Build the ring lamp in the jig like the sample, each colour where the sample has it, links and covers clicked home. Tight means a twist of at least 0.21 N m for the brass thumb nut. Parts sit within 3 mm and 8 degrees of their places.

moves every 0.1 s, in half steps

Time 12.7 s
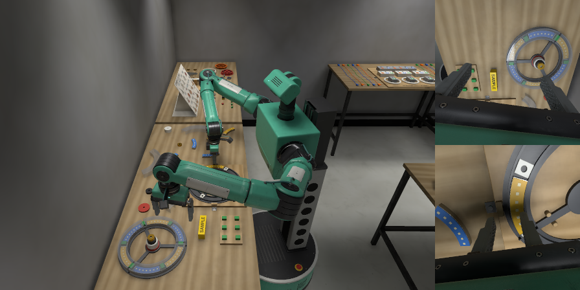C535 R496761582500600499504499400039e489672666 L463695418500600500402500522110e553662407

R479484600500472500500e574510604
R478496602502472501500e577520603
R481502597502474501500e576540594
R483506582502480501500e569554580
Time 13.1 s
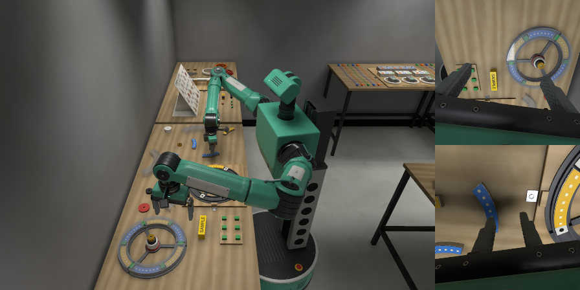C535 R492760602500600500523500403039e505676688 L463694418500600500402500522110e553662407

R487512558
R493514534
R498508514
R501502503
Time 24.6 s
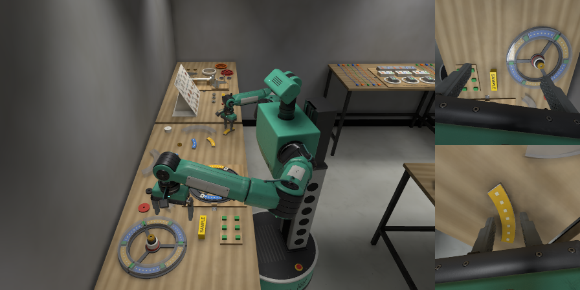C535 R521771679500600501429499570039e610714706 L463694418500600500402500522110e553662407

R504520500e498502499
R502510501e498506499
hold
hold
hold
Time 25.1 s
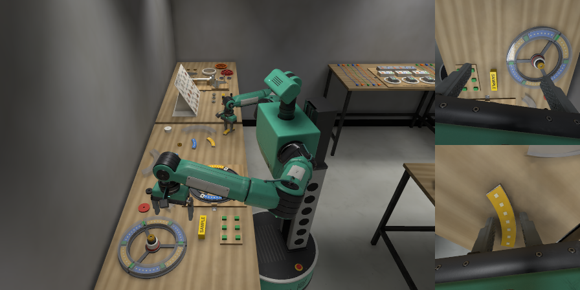C535 R521773679500600501428499570039e610715706 L463694418500600500402500522110e553662407

R503498499500500500461
hold
hold
hold
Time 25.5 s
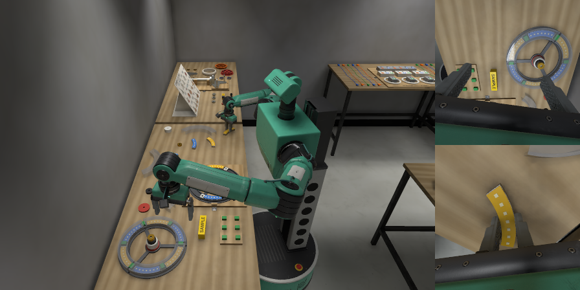C535 R521773679500600501428499570023e610715706 L463694418500600500402500522110e553662407

R502484501
R500456500
R492432488500498500500e479500508
R479422464500494500500e450500519
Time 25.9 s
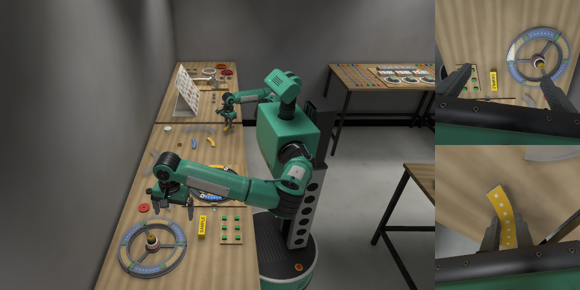C535 R520764677499600501428499569023e609715706 L463694418500600500402500522110e553662407

R462436439500490500500e416492530
R449466418500486500500e383476535
R445490407498480499500e370470531
R445498403498474499500e361462525
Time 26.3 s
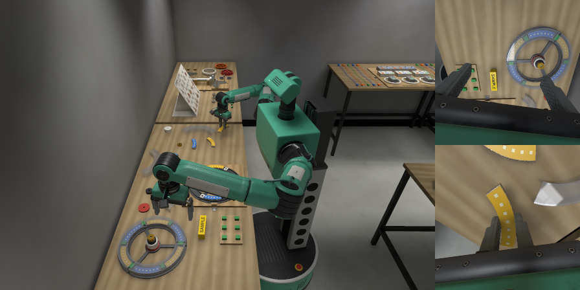C535 R509757661500600501420500560023e588711713 L463694418500600500402500522110e553662407

R448498402499472502500e357456515
R454500398500470500500e352460503
R459498396498470499500
R464498394498470499500
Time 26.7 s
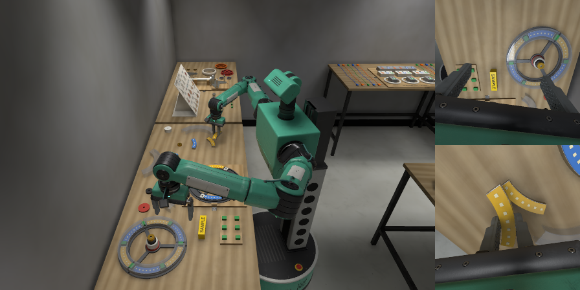C535 R498757640500600501409500542023e558702715 L463694418500600500402500522110e553662407

R470500392497468501500
R474498392499468502500
R477498391499470502500
R477498391498470499500e363462425
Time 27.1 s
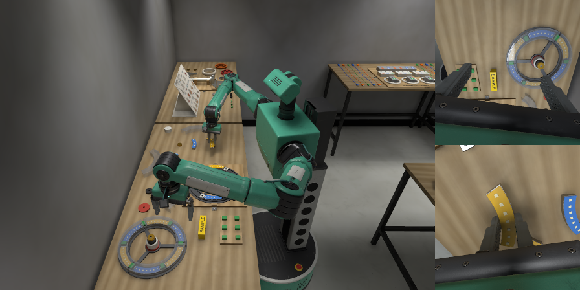C535 R492757617500600501402499521023e527693705 L463694418500600500402500522110e553662407

R475498390498470499500e372462418
R476498393497470501500
R477498391499470502500
R475498390499468502500
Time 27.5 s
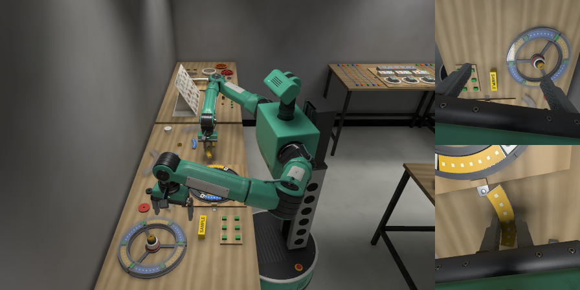C535 R487757594500600501400500499023e502687687 L463694418500600500402500522110e553662407

R477498391498468499500e412486394
R476498393498470499500e423488393
R476498393497470501500e433492391
R476500393499470502500e441498392
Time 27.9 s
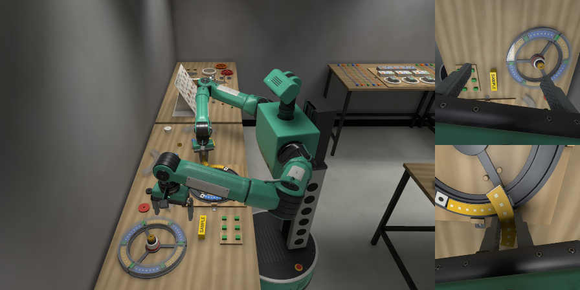C535 R481757571500600500403500477023e485684665 L463694418500600500402500522110e553662407

R476498393499470502500e449500389
R476498393500472500500e457500391
R476498393498474499500
R476498393497478501500
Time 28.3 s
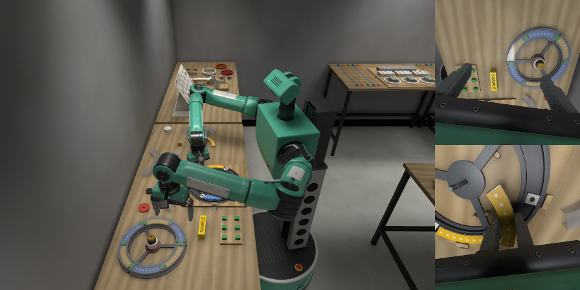C535 R475757549500600501409501458023e475684642 L463695418500600500402500522110e553662407

R475500394497484501500
R475506399499490502500
R481516421499494502500
R488526453
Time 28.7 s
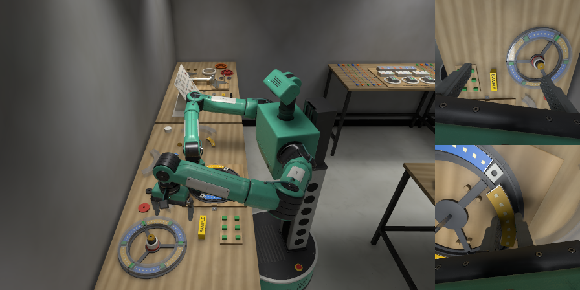C535 R470760529500600501412500452023e471687622 L463695418500600500402500522110e553662407

R497526483
R501514498
hold
R501498503
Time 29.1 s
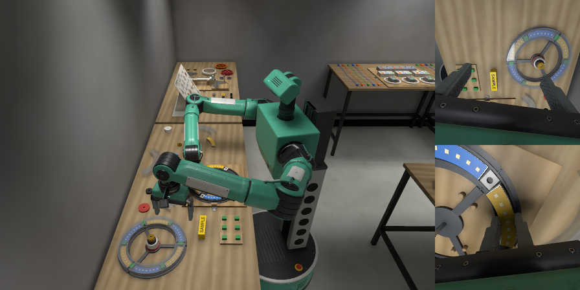C535 R470763528499600500412499452023e471690620 L463694418500600500402500522110e553662407

hold
hold
hold
R500496504
hold
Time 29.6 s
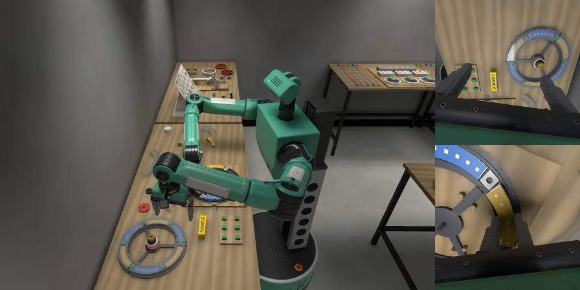C535 R470763528499600500412500452023e471690620 L463694418500600500402500522110e553662407

hold
hold
R500510504
R502522505
R502524505
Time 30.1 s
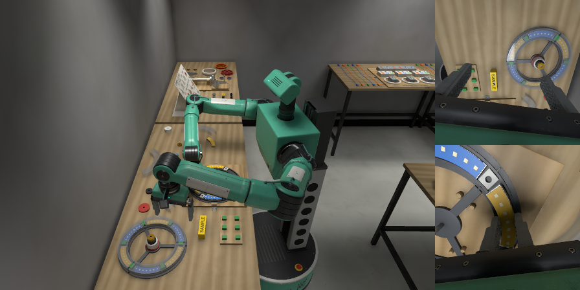C535 R470765529499600500412500452023e471691620 L463694418500600500402500522110e553662407

R503518503
R501516503
R501512503
R501506503
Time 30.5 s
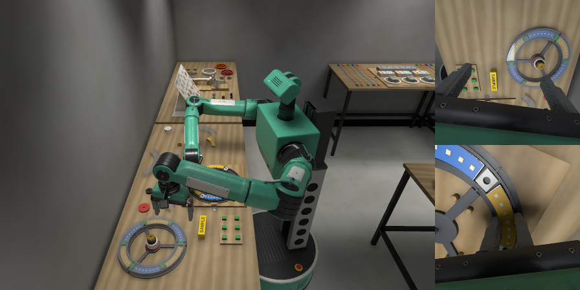C535 R470769529499600500412500452023e471693620 L463694418500600500402500522110e553662407

hold
hold
R504500502500500500516
hold
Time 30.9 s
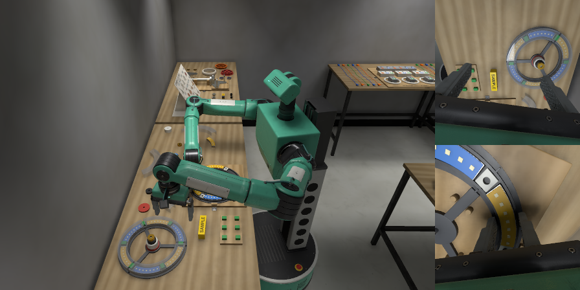C535 R470769529499600500412499452039e471693620 L463694418500600500402500522110e553662407

hold
R501498503
R500484504e501488498
R496460509
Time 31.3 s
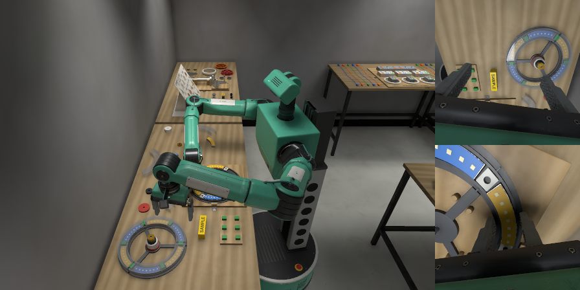C535 R470767529499600500412500452039e471692620 L463694418500600500402500522110e553662407

R485446528500504500500
R468454560500512500500
R454472587500522500500
R449490598500532500500
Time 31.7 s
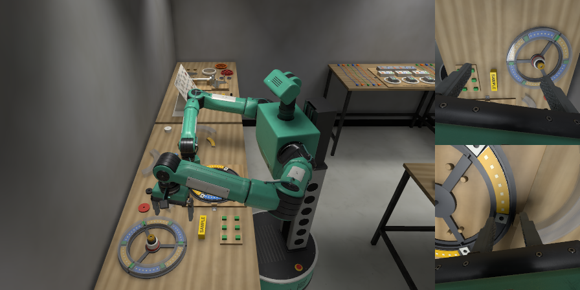C535 R463760542499600500408499462039e472687631 L463694418500600500402500522110e553662407

R449498598500538500500
R450498596500540500500e519498579
R450498596500540500500e523494576
R448498597500540500500
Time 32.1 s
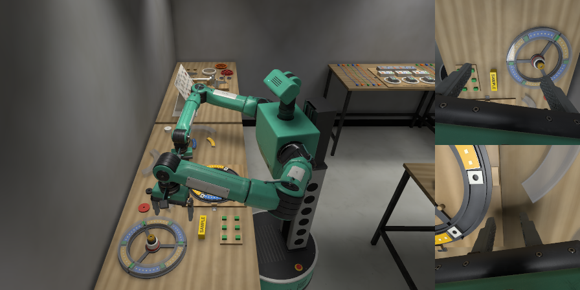C535 R452759562499600500401499490039e477687648 L463694418500600500402500522110e553662407

R450500596500540500500
R450498596500540500500
R448498597500540500500
R448498597500538500500
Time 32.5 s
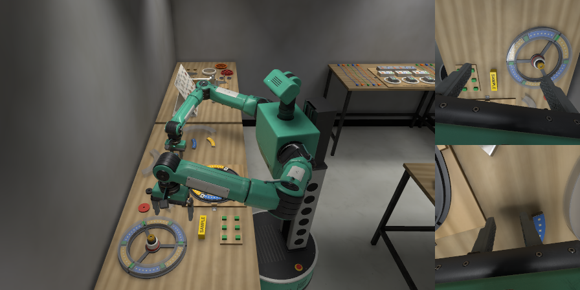C535 R441759582500600500402500518039e483688663 L463694418500600500402500522110e553662407

R451500594502534501500
R453502591502526501500e521502536
R459506576500516500500
R472512553
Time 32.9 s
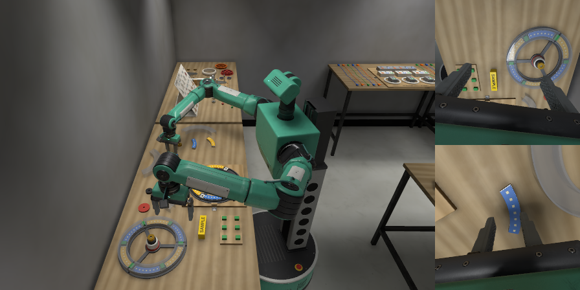C535 R432760599500600500406500534039e488689671 L463694418500600500402500522110e553662407

R487514529
R497508512
hold
hold
hold
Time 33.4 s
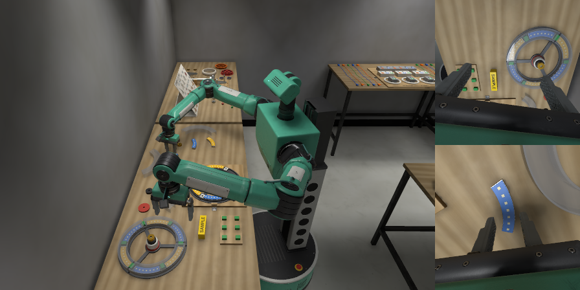C535 R431762601500600500406500534039e489690673 L463694418500600500402500522110e553662407

hold
R503498499
hold
R503498499
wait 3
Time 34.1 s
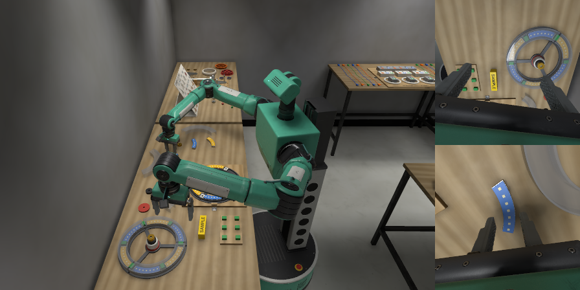C535 R431762601500600500406500534039e489690673 L463694418500600500402500522110e553662407

R502518501
R502536501501500503500
R501542503
R501536503
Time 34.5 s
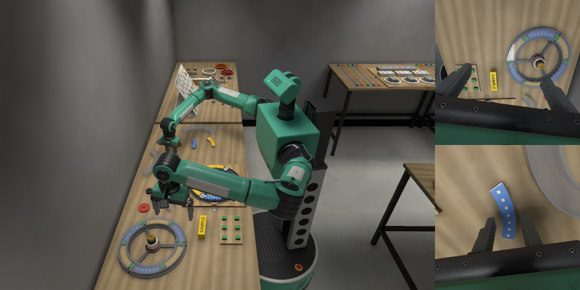C535 R431768601499600500406499534039e489692672 L463694418500600500402500522110e553662407

R501528503
R502520501
R502510501
hold
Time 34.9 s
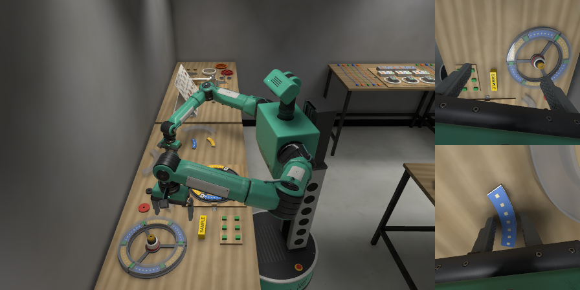C535 R431773601499600500406499534039e488695672 L463694418500600500402500522110e553662407

hold
hold
R502498501500500500461
hold
hold
